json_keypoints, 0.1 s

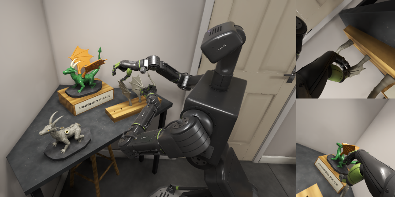R 568 -130 253, 50 20 -84, 83 17 53, 40, tips 15 19 124, 23 74 125, 6 74 125, -10 40 66, -21 39 60. L 478 -263 128, 96 -28 -8, 29 94 15, 4, tips 15 -36 124, 24 -57 126, 6 -54 125, -10 -41 56, -22 -42 51. Base. Camera -29 664 771, 37 -74 -55, -87 -49 8
{"right": {"points": [507.9, -153.9, 354.6, 543.4, -135.5, 237.6, 592.8, -125.4, 269.4], "thumb": [15.1, 19.5, 124.1], "index": [23.4, 74.3, 125.2], "middle": [6.0, 74.0, 125.4], "ring": [-10.1, 40.3, 66.3], "little": [-21.4, 39.2, 59.7]}, "left": {"points": [362.7, -229.6, 137.6, 481.0, -251.8, 130.3, 474.0, -274.7, 126.6], "thumb": [15.1, -36.1, 124.2], "index": [24.5, -56.5, 126.0], "middle": [6.1, -54.2, 124.9], "ring": [-10.1, -41.4, 56.4], "little": [-21.7, -41.7, 51.3]}, "base": [0.0, 0.0, 0.000]}

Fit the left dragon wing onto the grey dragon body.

{"right": {"points": [507.6, -153.7, 354.8, 542.9, -135.5, 237.6, 592.7, -125.2, 269.7], "thumb": [15.2, 19.4, 124.1], "index": [23.4, 74.9, 125.2], "middle": [6.0, 74.1, 125.4], "ring": [-10.2, 40.4, 66.8], "little": [-20.7, 38.7, 59.3]}, "left": {"points": [362.7, -230.4, 141.1, 480.5, -254.6, 133.7, 474.7, -273.5, 130.6], "thumb": [17.0, -53.6, 117.7], "index": [22.0, -45.7, 122.0], "middle": [5.5, -46.8, 121.3], "ring": [-10.1, -43.4, 55.4], "little": [-21.4, -41.8, 50.9]}, "base": [0.0, 0.1, 0.000]}
